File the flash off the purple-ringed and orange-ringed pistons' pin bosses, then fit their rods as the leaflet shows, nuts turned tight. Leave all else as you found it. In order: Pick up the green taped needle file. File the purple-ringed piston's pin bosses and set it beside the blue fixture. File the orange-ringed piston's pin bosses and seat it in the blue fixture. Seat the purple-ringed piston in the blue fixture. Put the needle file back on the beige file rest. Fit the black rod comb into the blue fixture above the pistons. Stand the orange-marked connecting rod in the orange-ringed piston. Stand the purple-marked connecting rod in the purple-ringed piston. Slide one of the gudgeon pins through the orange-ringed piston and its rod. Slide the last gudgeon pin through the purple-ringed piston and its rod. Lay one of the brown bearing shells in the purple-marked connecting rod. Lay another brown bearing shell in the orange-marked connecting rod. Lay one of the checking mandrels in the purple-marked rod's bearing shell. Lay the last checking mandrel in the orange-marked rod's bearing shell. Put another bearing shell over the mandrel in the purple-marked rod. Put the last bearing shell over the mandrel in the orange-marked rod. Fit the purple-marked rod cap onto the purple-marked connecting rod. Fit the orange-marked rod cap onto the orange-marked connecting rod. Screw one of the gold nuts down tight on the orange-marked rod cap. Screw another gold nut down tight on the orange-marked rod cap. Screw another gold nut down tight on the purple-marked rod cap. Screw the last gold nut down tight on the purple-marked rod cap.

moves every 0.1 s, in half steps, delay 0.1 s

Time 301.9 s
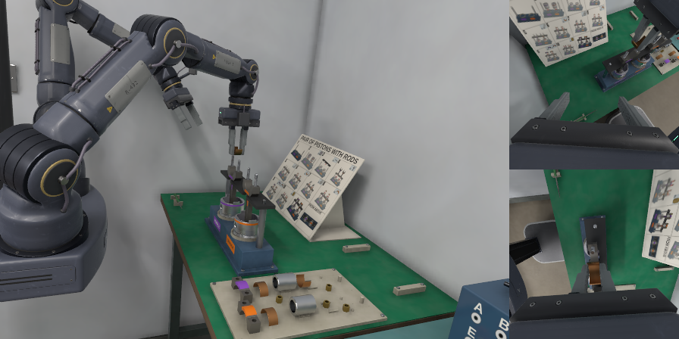C514 R492558517501600497593500536020e449487453 L455547555556582489480500402092e360466524

hold
hold
R499498494
hold
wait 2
R498518498
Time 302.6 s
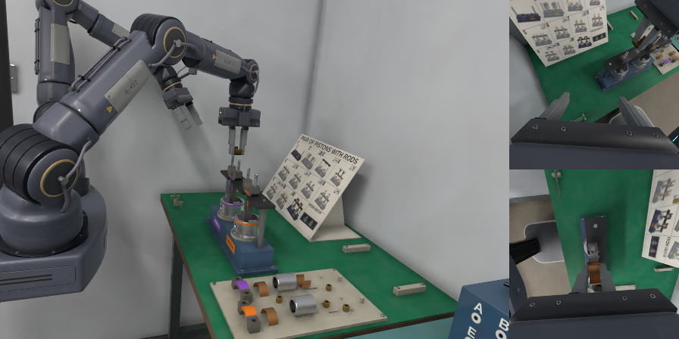C514 R492558516501600497593500537020e449487453 L455547555556582489480500402092e360466524

R498536500502498500500
R500544500
R500544498
R500542496
R498534496
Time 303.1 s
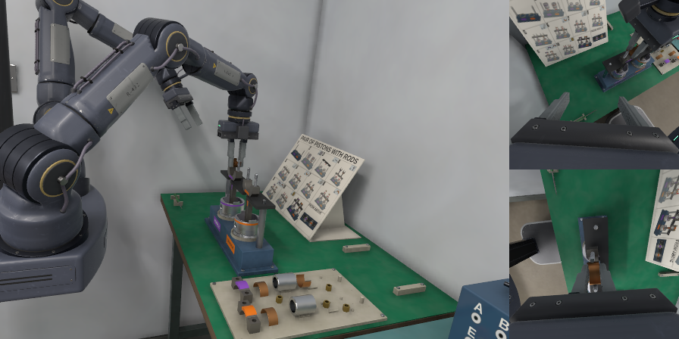C514 R492568517501600498593500538020e450489454 L455547555556582489480500402092e360466524

R498524498
R500514498
hold
hold
hold
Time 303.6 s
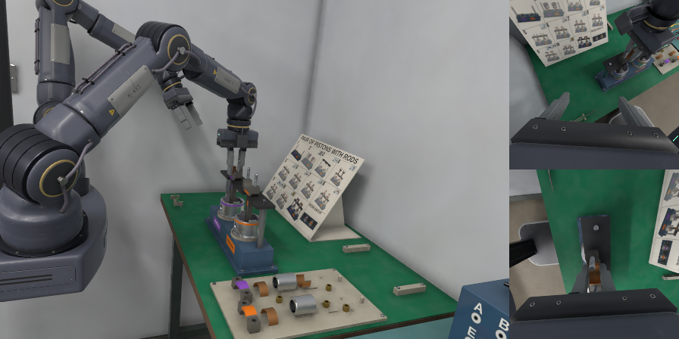C514 R492573517501600498593500538020e451490455 L455547555556582489480500402092e360466524

R498498498500498500511
hold
hold
hold
R500498496
R500498496
